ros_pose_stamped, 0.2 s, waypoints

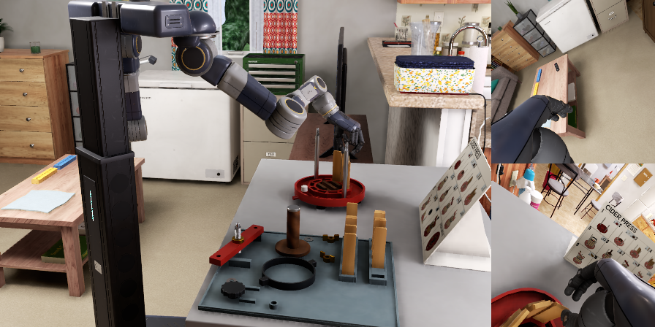R 580 -357 178, 3 -3 -100, 51 -86 4, 19, tips 15 30 124, 24 64 125, 6 64 126, -10 40 66, -22 40 58. L 238 449 255, 0 -9 -100, -48 -87 8, 96, tips 15 12 123, 21 -106 124, 4 -106 125, -13 -107 122, -28 -104 102. Base. Camera -802 -1464 715, 61 72 -32, 76 -65 -1
right_pose: {position: {x: 0.5803, y: -0.3574, z: 0.1783}, orientation: {x: 0.963, y: 0.267, z: 0.012, w: 0.019}}
right_gripper: {position: 0.0188}
right_thumb: {thumb_x: 0.0147, thumb_y: 0.0299, thumb_z: 0.1241}
right_index: {index_x: 0.0237, index_y: 0.0637, index_z: 0.1254}
right_middle: {middle_x: 0.0064, middle_y: 0.0637, middle_z: 0.1255}
right_ring: {ring_x: -0.0100, ring_y: 0.0401, ring_z: 0.0657}
right_little: {little_x: -0.0220, little_y: 0.0397, little_z: 0.0579}
left_pose: {position: {x: 0.2379, y: 0.4493, z: 0.2550}, orientation: {x: 0.968, y: -0.246, z: 0.009, w: 0.046}}
left_gripper: {position: 0.0960}
left_thumb: {thumb_x: 0.0151, thumb_y: 0.0120, thumb_z: 0.1231}
left_index: {index_x: 0.0211, index_y: -0.1057, index_z: 0.1242}
left_middle: {middle_x: 0.0040, middle_y: -0.1062, middle_z: 0.1253}
left_ring: {ring_x: -0.0125, ring_y: -0.1069, ring_z: 0.1215}
left_little: {little_x: -0.0281, little_y: -0.1044, little_z: 0.1022}
base: {forward: 0.0000, left: 0.0000, turn_left: 0.000}

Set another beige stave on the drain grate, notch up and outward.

right_pose: {position: {x: 0.5733, y: -0.3654, z: 0.2213}, orientation: {x: 0.979, y: 0.203, z: 0.017, w: 0.017}}
right_gripper: {position: 0.0190}
right_thumb: {thumb_x: 0.0147, thumb_y: 0.0306, thumb_z: 0.1242}
right_index: {index_x: 0.0237, index_y: 0.0636, index_z: 0.1254}
right_middle: {middle_x: 0.0063, middle_y: 0.0637, middle_z: 0.1255}
right_ring: {ring_x: -0.0100, ring_y: 0.0401, ring_z: 0.0659}
right_little: {little_x: -0.0218, little_y: 0.0398, little_z: 0.0591}
left_pose: {position: {x: 0.2379, y: 0.4493, z: 0.2548}, orientation: {x: 0.968, y: -0.246, z: 0.009, w: 0.047}}
base: {forward: 0.0000, left: 0.0001, turn_left: 0.000}
